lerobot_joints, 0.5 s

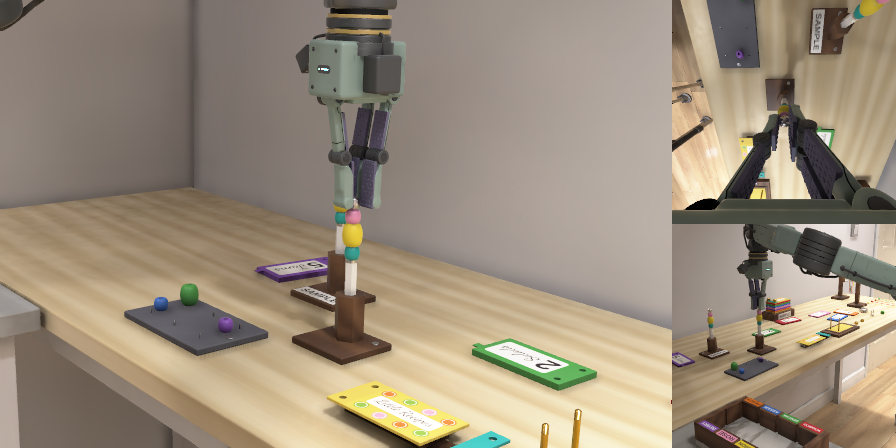R joints -28 110 86 85 71 95 -118, 757 -159 166, 0 0 -100, 86 -51 0, 11. Torso joints 585. Camera -115 -447 343, 92 32 -23, 34 -94 3
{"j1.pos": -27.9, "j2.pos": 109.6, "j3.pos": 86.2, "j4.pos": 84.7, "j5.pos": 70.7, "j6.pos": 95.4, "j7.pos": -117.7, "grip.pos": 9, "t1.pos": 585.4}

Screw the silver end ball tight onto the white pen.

{"j1.pos": -27.5, "j2.pos": 105.0, "j3.pos": 81.1, "j4.pos": 84.7, "j5.pos": 75.6, "j6.pos": 99.9, "j7.pos": -55.9, "grip.pos": 6, "t1.pos": 584.4}
